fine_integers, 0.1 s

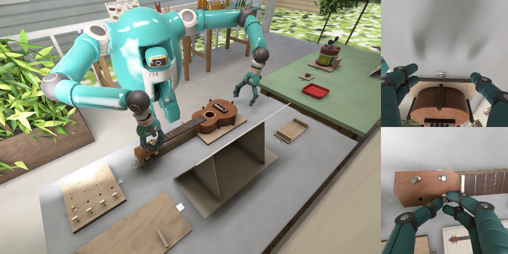R 488 -213 84, -6 10 -99, -7 99 10, 1, tips 0 -11 145, 12 13 147, -12 3 143. L 427 344 56, 1 -28 -96, 100 5 -1, 89, tips 0 54 145, 12 -53 147, -12 -53 147. Base. Camera 995 -347 646, -63 38 -68, 54 84 -3
48767,-21321,8379,1143,-30804,-1510,147,0,-1066,14510,1151,1252,14658,-1151,331,14348,42668,34370,5637,20137,21196,-3003,8945,0,5377,14534,1151,-5294,14674,-1151,-5262,14662,0,0,0

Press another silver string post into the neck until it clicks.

48733,-21301,8342,1144,-30797,-1510,1175,0,-1543,14507,1151,1505,14641,-1151,1231,14548,42682,34373,5634,20136,21195,-3004,8934,0,5378,14528,1152,-5291,14689,-1151,-5298,14679,4,-6,0
